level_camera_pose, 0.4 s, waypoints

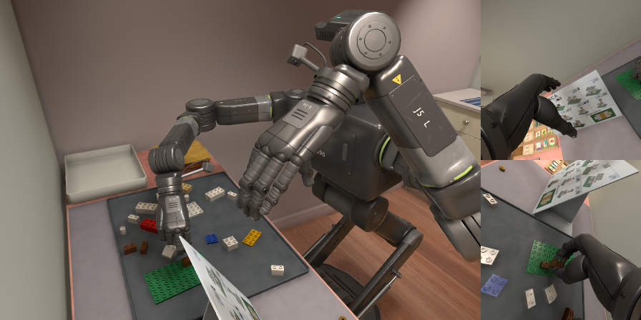R -131 580 596, 1 100 -1, 26 -1 -97, 10, tips 15 32 124, 24 56 125, 6 59 125, -10 42 56, -22 42 51. L 62 260 380, 0 100 0, 84 0 54, 96, tips 15 12 123, 21 -106 124, 4 -106 125, -13 -107 122, -28 -104 102. Base. Camera 656, 1 48 88, 100 -2 0
R467645399501600499526499403010t500500500i500500500m500500500r500500500l500500500 L515565345500600500584500554096t500500500i500500500m500500500r500500500l500500500 B500500500

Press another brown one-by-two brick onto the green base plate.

R476652389502600498543498410000t503523492i497489496m500490495 L516565345
